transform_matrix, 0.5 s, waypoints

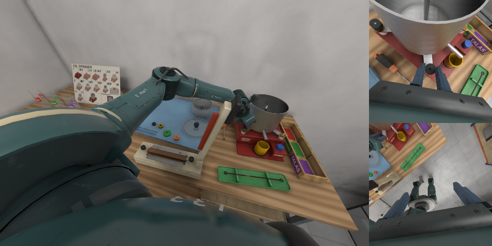R 369 -192 1387, 0 0 -100, 0 -100 0, 110. L 656 97 979, 44 -29 -85, -55 -83 0, 26. Base. Head 39 43. Camera 93 53 1423, 57 47 -68, 63 -77 0
right matrix: 1.000 0.001 0.000 0.369 0.001 -1.000 0.000 -0.192 0.000 0.000 -1.000 1.387; gripper: 0.110
left matrix: 0.706 -0.552 0.444 0.656 -0.468 -0.834 -0.292 0.097 0.531 -0.001 -0.847 0.979; gripper: 0.026
base: 0.000 0.000 0.000
head: 0.687 0.747

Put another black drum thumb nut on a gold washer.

right matrix: 1.000 0.001 0.000 0.370 0.001 -1.000 0.000 -0.193 0.000 0.000 -1.000 1.387
left matrix: 0.705 -0.552 0.444 0.656 -0.469 -0.834 -0.292 0.097 0.532 -0.002 -0.847 0.968; gripper: 0.000
head: 0.688 0.747
